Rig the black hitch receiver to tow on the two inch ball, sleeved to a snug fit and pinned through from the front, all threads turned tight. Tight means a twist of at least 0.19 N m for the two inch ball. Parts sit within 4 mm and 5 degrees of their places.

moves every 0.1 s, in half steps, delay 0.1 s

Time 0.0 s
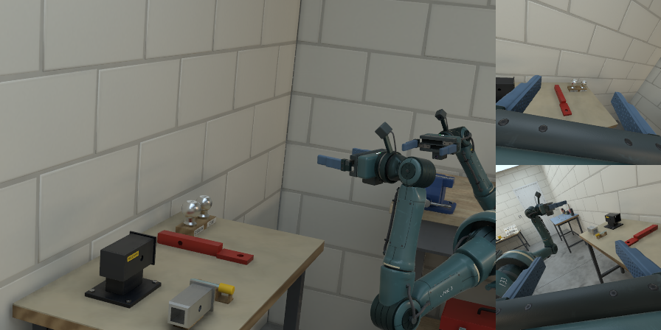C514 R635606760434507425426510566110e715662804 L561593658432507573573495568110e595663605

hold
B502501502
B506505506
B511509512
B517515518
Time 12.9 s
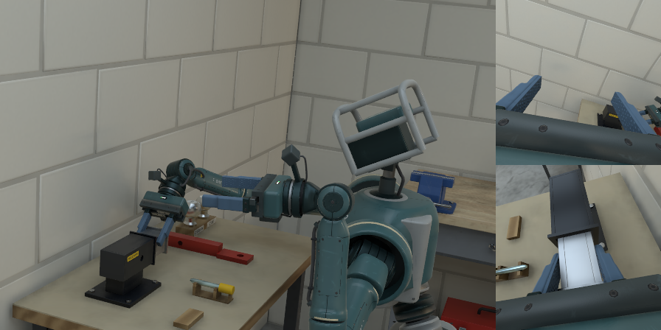C514 R454661672474566430406501535050e528650749 L495593563403508524524495597110e553663538

R495498489
R498498496
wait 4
R503496501
hold
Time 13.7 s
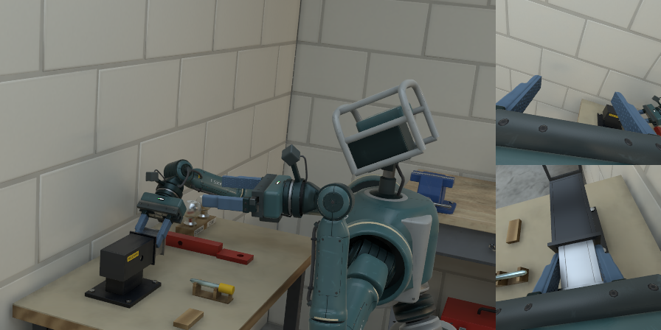C514 R453661671475566430406501535050e527650748 L495593563403508524524495597110e553663538

hold
hold
R500498500500500500522
hold
hold
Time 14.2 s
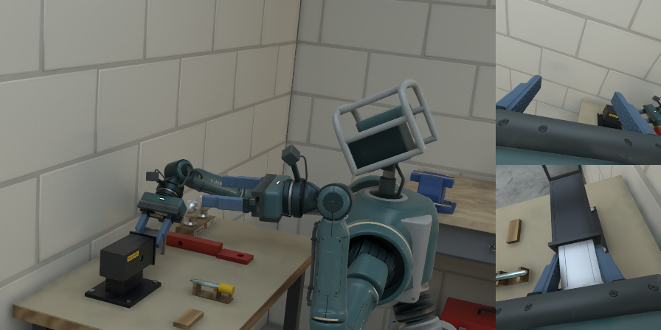C514 R453661671474566430406500535057e527650748 L495593563403507524524495597110e553663538

hold
hold
hold
R503502507
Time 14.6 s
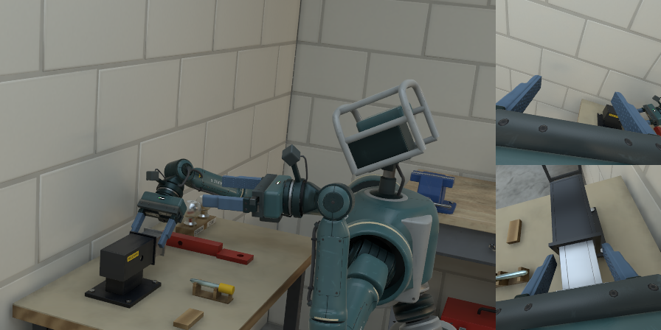C514 R454661671474566430406500535072e527650748 L495593563403507524524495597110e553663538

R509502522
R517502540
R523502560
R524502561
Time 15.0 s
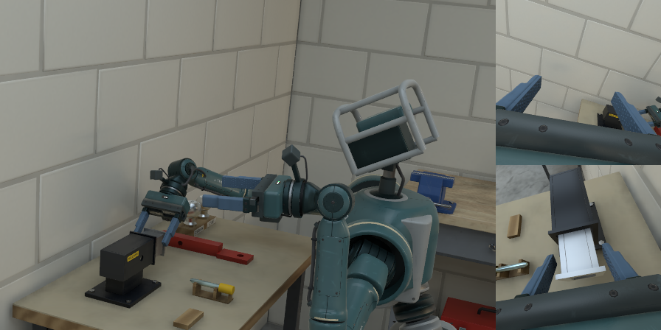C514 R457661678474566430406500535072e530652755 L495593563403507524524495597110e553663538

R519500550
R513502529
R506500513
hold
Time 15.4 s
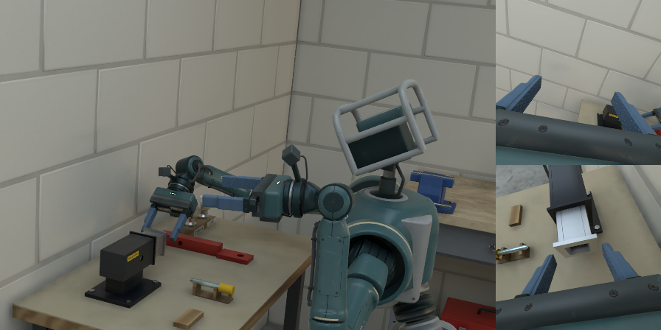C514 R459662686474566430406501535072e534653761 L495593563403507524524495597110e553663538

R500500500
R500500500500500500476
hold
hold
hold
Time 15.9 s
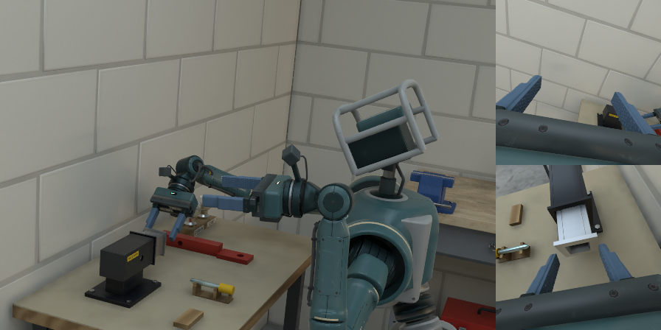C514 R460661686474566430406501535053e534653761 L495593563403507524524495597110e553663538

hold
hold
R498500496
R495500489
R491500480
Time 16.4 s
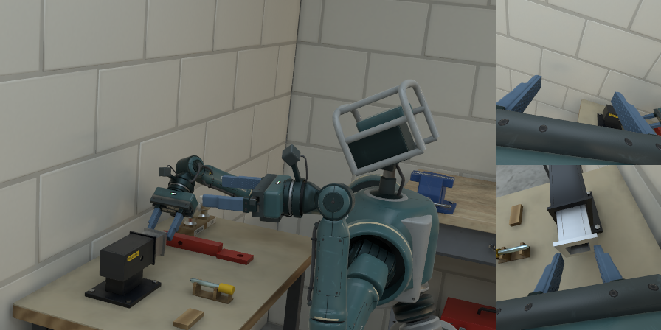C514 R459661685474566430406501535048e533653760 L495593563403507524524495597110e553663538

R488502472
R488502466
R486504462
R486502462
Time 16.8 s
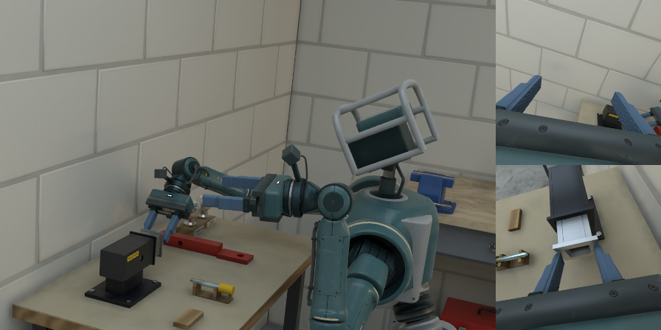C514 R457662679474566430406501535048e530652755 L495593563403507524524495597110e553663538

R487502464
R488502468
R490502472
R491502480
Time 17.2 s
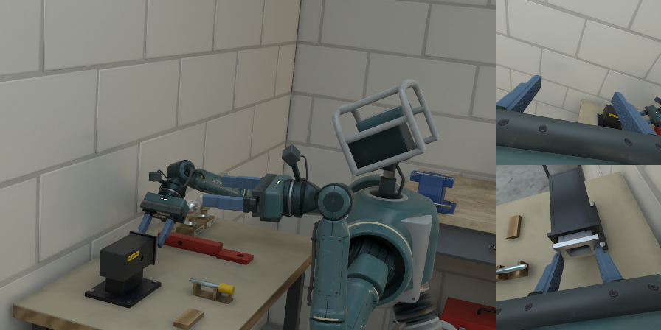C514 R454662673474566430406501535048e528651750 L495593563403507524524495597110e553663538

R494502487
R497502493
hold
hold
R501494497
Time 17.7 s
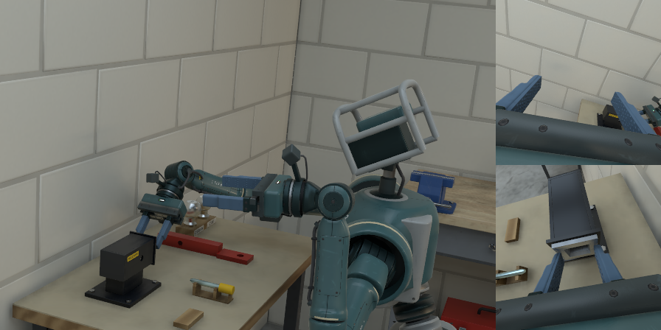C514 R454662671474566430406501535048e527651749 L495593564403507524524495597110e553663538

R503488503
R505478511500502500500
R508474525500506500500
R517474539500516500500
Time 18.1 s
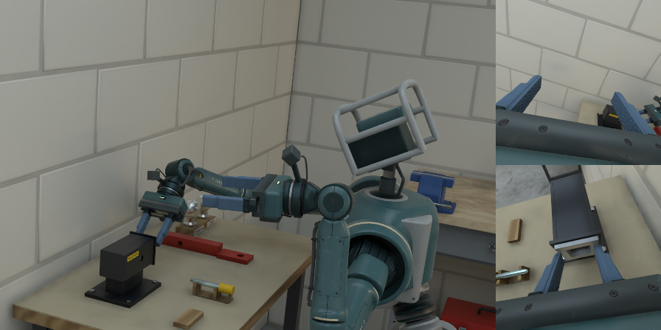C514 R454659672473566430407501536048e528649751 L495593563403507524524495597110e553663538

R521480550499528498508
R528494560501542497500e540508568
R531510567501554497500e549512573
R538520573501562497500e556510574
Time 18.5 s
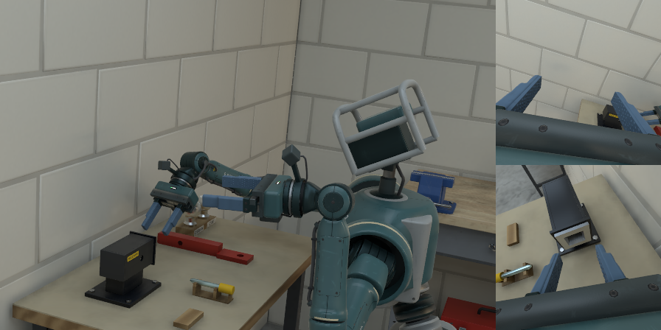C514 R459656683458567439418501557056e536650764 L495593563403507524524495597110e553663538

R541524576501568497500e554504564
R542524578501568497500
R543526580500568496500
R541526580500570496500
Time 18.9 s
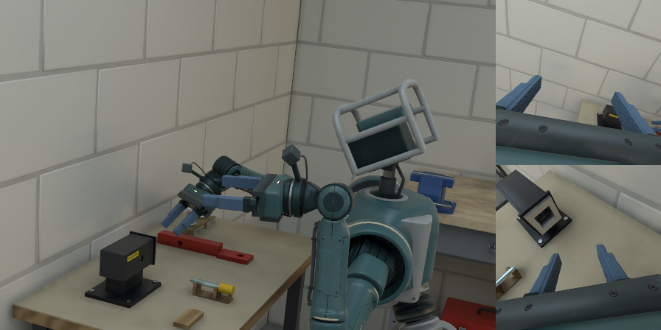C514 R467661700436568465453501588056e546651776 L495593563403507524524495597110e553663538

R540524578503570497500
R542526578503570497500
R545524574500568496500
R544522566500560496500
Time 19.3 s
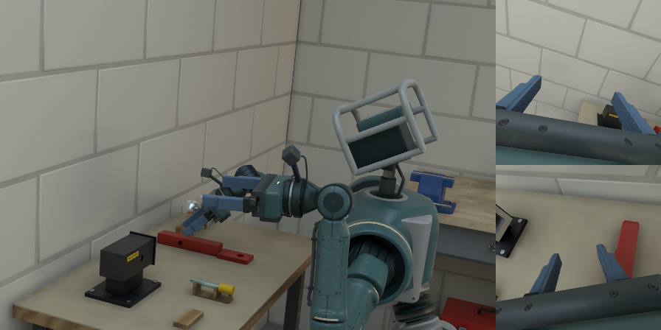C514 R476666716428569500501501600056e550652779 L495593563403507524524495597110e553663538

R541520554503548497500
R534516540503534497500
R526510526501524497500
R514504512
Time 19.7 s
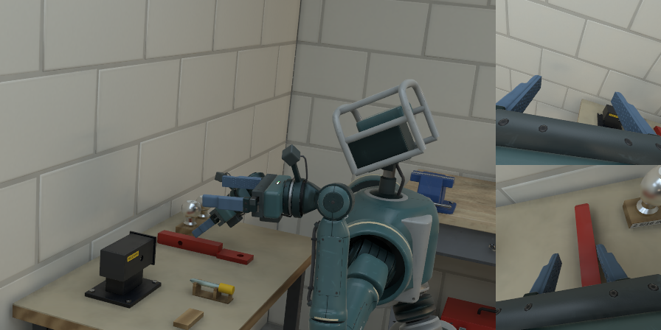C514 R484670726433570522532500595056e551653780 L495593563403507524524495597110e553663538

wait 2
R500500500500500500500
hold
R498504501
R496512502
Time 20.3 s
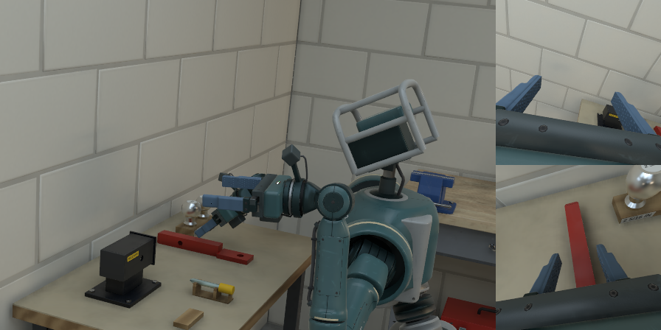C514 R485670727434571524535500594056e551653780 L495593563403507524524495597110e553663538

R493524503
R489536505
R485540506
R487538506
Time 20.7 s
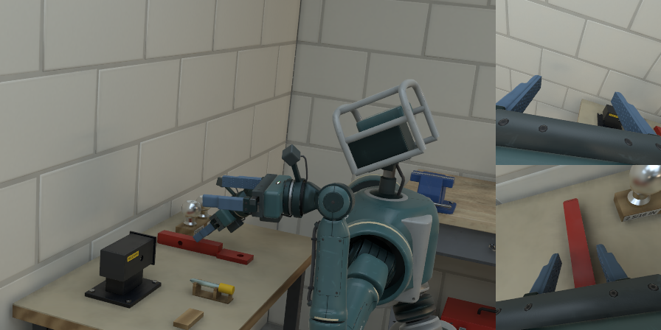C514 R483676728434571524535500594056e552656780 L495593563403507524524495597110e553663538

R491528504
R494518502
R496508502
R498504501
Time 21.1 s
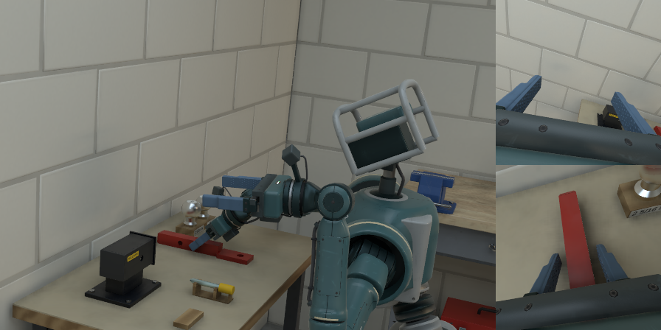C514 R481681729434571524535500594056e553658780 L495593563403507524524495597110e553663538

hold
hold
R500498500500500500463
hold
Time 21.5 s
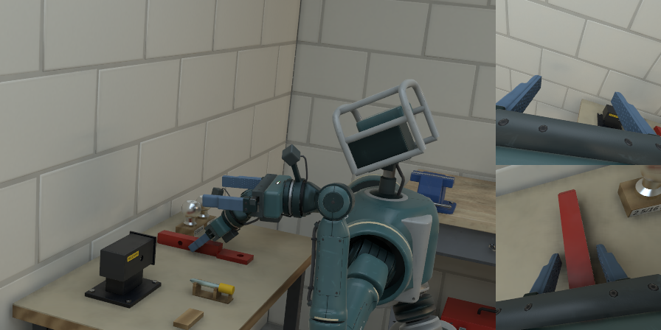C514 R481681729434571524535500594056e553658780 L495593563403507524524495597110e553663538

hold
hold
hold
hold
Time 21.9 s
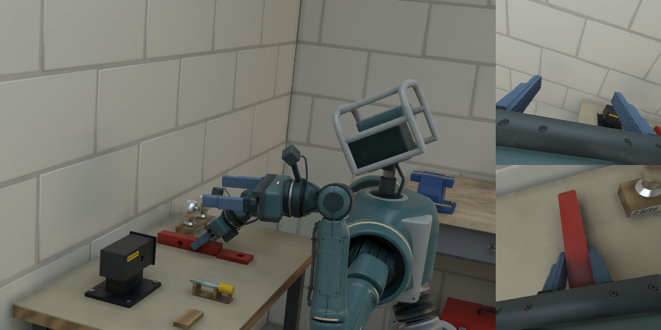C514 R481681729434571524535500594031e553658780 L495593563403507524524495597110e553663538

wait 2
R500494500
R500486500
R497472497500496500500
R491458495500492500500
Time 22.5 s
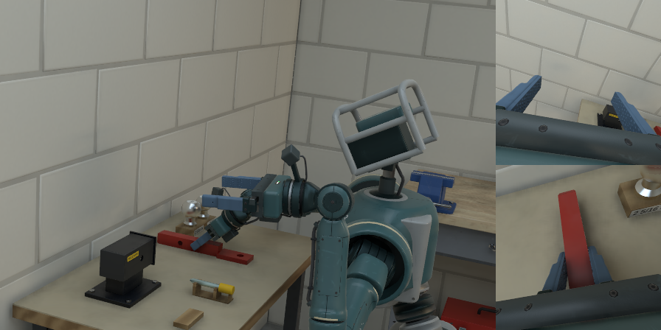C514 R481681729434572524534500594031e553657780 L495593564403508524524495597110e553663538

R484446487499482503500
R482440479500474504500e499470507
R480450474500462504500e507476512
R479462467502452504500e512484512
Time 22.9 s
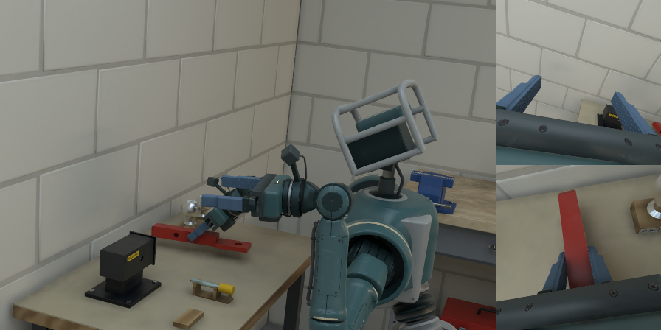C514 R477672725431571510515501599031e553653782 L495593563403508524524495597110e553663538

R484478463501446502500e516492513
R484476463502446504500e514492512
R486478462500444504500e509494507
R484478463499444503500e504494505
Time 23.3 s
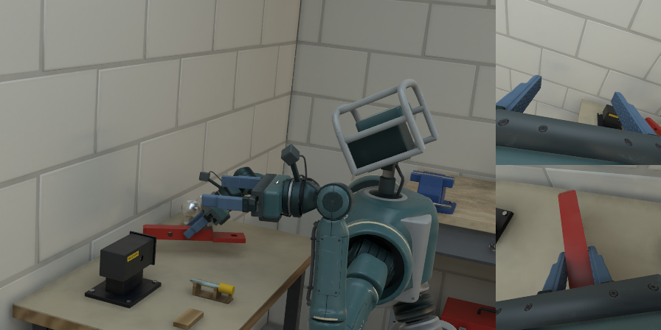C514 R473670717432571482474500597031e555652784 L495593563403508524524495597110e553663538

R482478464499446503500e495492498
R482476462501446502500
R482474462499444503500
R484476463499444503500
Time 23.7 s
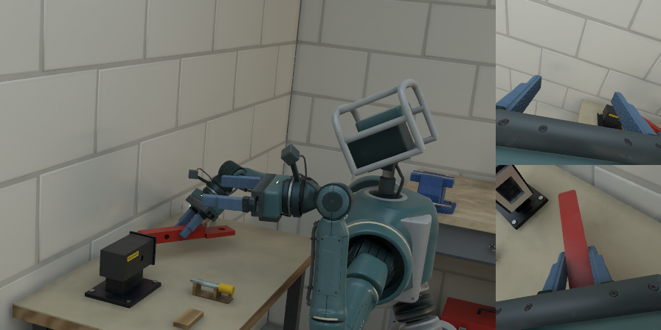C514 R469667710446572456437501578031e552651781 L495593563403508524524495597110e553663538

R486478467500446504500
R487476469500448504500
R488478472499454503500
R491480478499464503500
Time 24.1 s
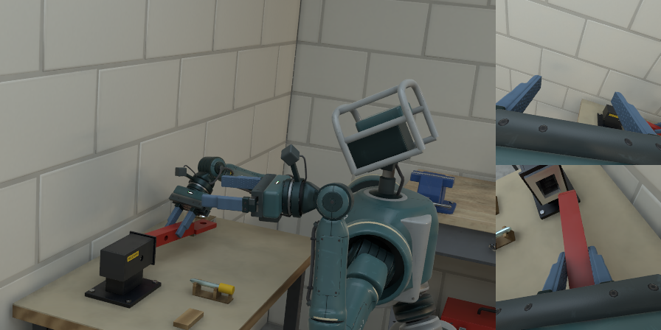C514 R466665703466571438413500548031e544651775 L495593563403508524524495597110e553663538

R494482485499474503500
R498482490499484503500
hold
R502488499498498501500
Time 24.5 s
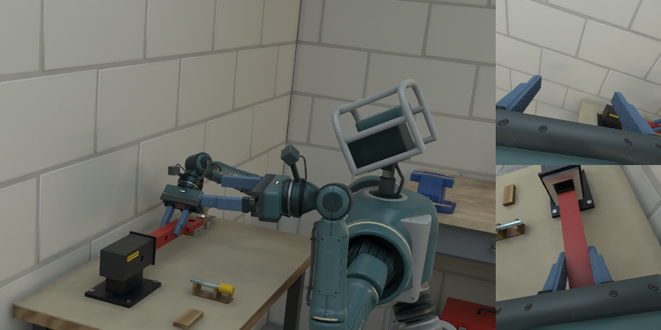C514 R464664700475571434407500536031e541651771 L495593563403508524524495597110e553663538

hold
hold
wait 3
R504488500
hold
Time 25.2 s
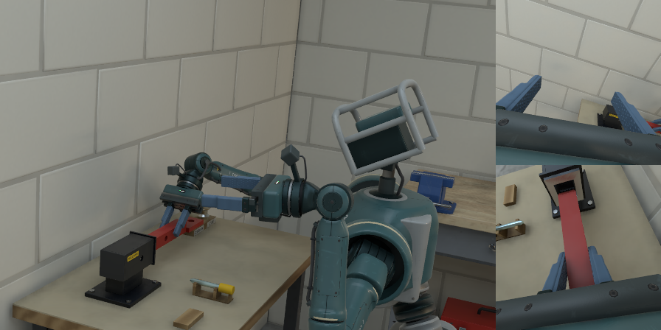C514 R464664700475571434407500536031e541651770 L495593563403508524524495597110e553663538

hold
hold
R499488498500498500500
R499488494
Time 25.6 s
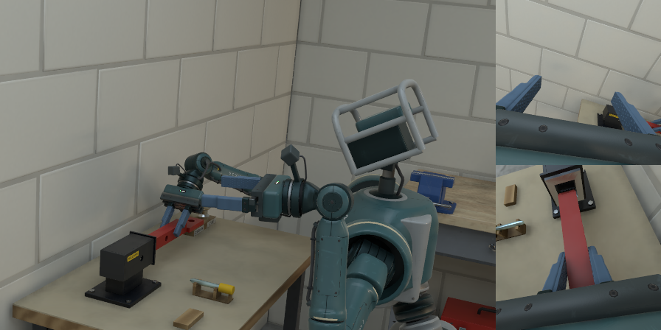C514 R464664700475571434406500535031e540651770 L495593564403508524524495597110e553663538

R498488486499498503500
R496488480
R493488479
R493488479
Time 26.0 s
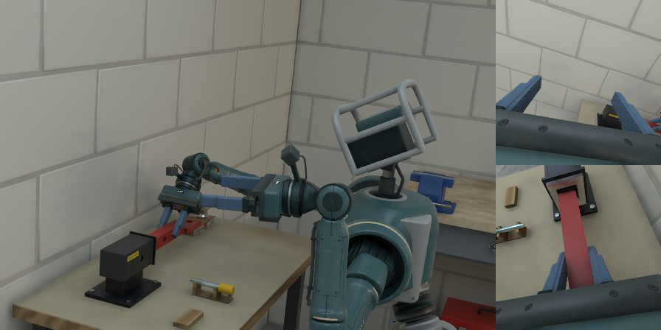C514 R463664696475571434406500535031e538651768 L495593563403508524524495597110e553663538

R492490477
R493488473
R489488470
R490488467
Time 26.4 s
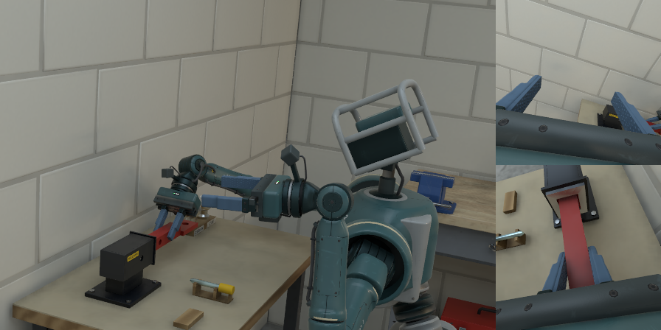C514 R461664690475571434406500535031e535650764 L495593563403508524524495597110e553663538

R489488465
R489490465
R489488465
R490490467
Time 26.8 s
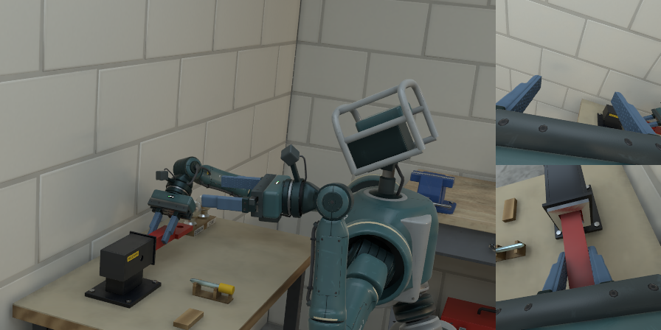C514 R458664683475571434406500535031e532649758 L495593563403508524524495597110e553663538

R488488468
R488488466
R488488468
R492488471
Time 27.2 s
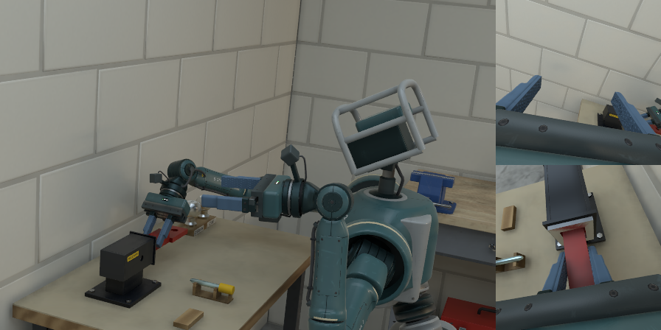C514 R455664675475571434406500535031e528648752 L495593563403508524524495597110e553663538

R496488480
R498488490
R501488497
hold
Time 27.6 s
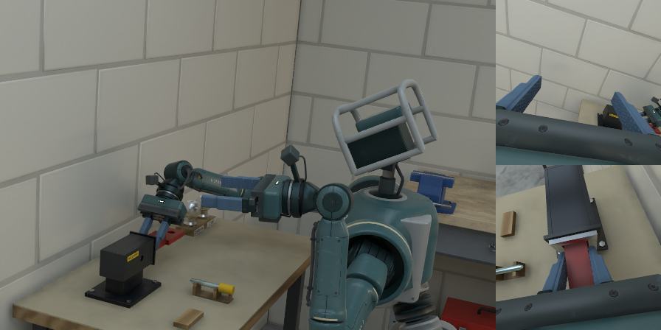C514 R454664672475571434406500535031e527648749 L495593563403508524524495597110e553663538

hold
hold
R502496499500500500513
hold
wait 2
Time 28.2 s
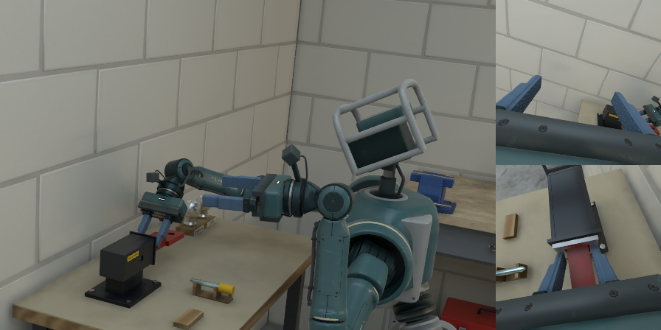C514 R454662672475570434406499535044e527647749 L496593563403507524524495597110e553663538

R502508506
R508504518
R512504534
R516502543
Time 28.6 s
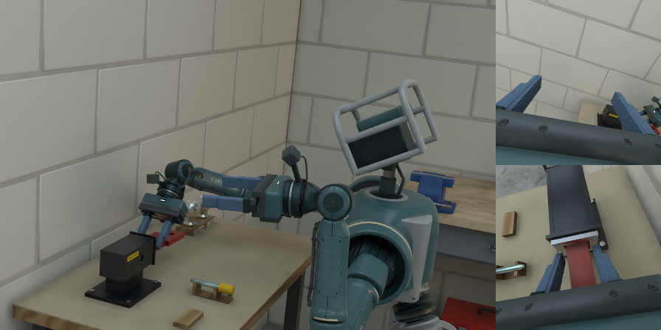C514 R455663674475571434406499535044e528648752 L495593563403507524524495597110e553663538

R517502540
R511500526
hold
hold
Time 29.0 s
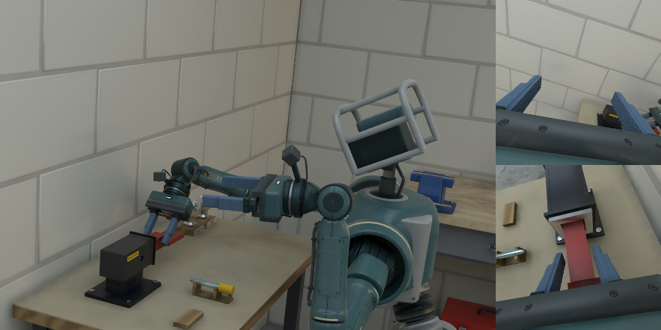C514 R458664681475571434406499535044e531649757 L495593563403507524524495597110e553663538

R499500498500500500475
hold
R500500500
hold
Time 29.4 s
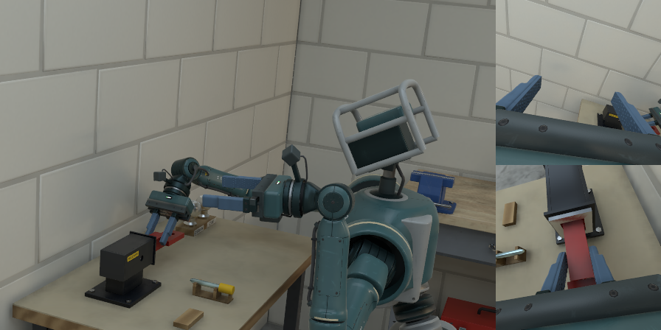C514 R457664681475571434406499535031e531649757 L495593563403507524524495597110e553663538

hold
R499500492
R496500485
R489500470
R486500458
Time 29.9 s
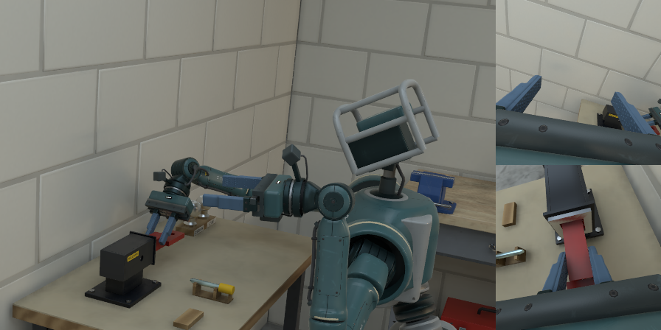C514 R457664680475571434406500535031e530648755 L495593564403507524524495597110e553663538

R486500458
R487500460
R488500468
R495500478
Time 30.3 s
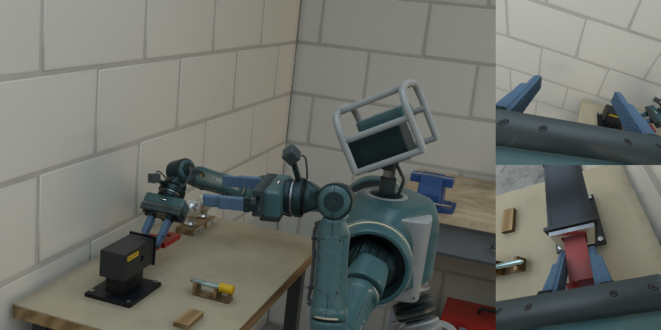C514 R455664674475571434406500535031e527647749 L495593564403507524524495597110e553663538

R497500488
R499500492499500503519
hold
hold
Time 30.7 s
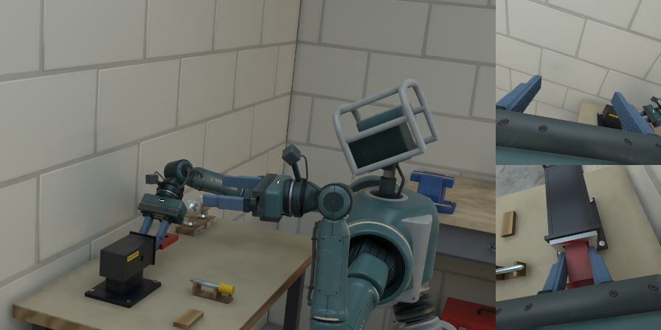C514 R454663672475571434406499535038e527647749 L495593563403507524524495597110e553663538

hold
hold
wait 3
R498502501
hold
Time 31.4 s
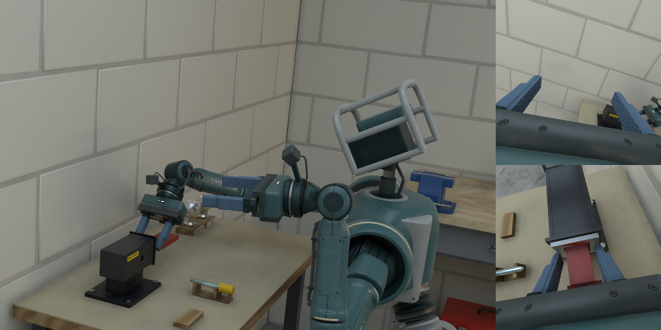C514 R454664671475571434406499535050e527647749 L495593563403507524524495597110e553663538

R498502501
hold
hold
R501494502
R502484504
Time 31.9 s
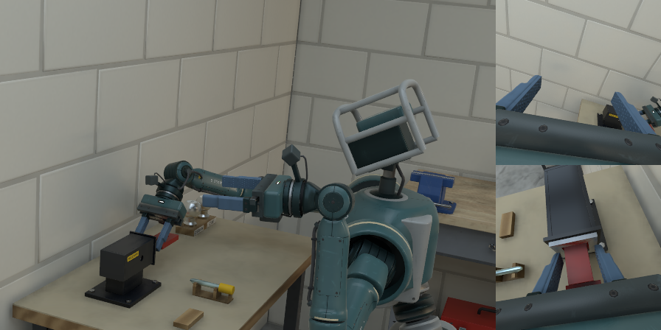C514 R454664672475571434406499535050e527647749 L495593563403507524524495597110e553663538

R502470506
R505460511
R506452524498504501500
R508448538496506502500
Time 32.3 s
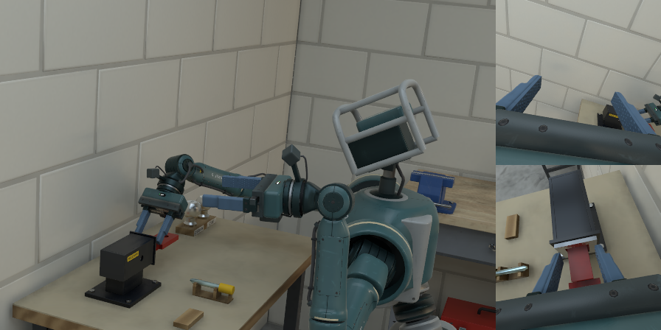C514 R454657673474571434406499535050e527644750 L495593563403507524524495597110e553663538

R510448559494512502500
R513454577493516503500
R514458594491520504500
R514462603489522505500
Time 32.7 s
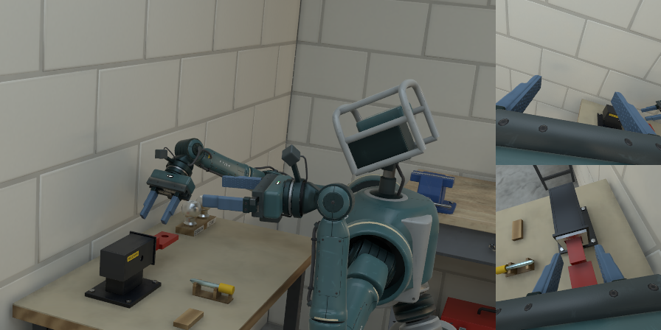C514 R457647687467567434410499544050e533642762 L495593563403507524524495597110e553663538

R515464607489522505500
R516466604489522505500
R513470592491520504500
R511474576493516505500
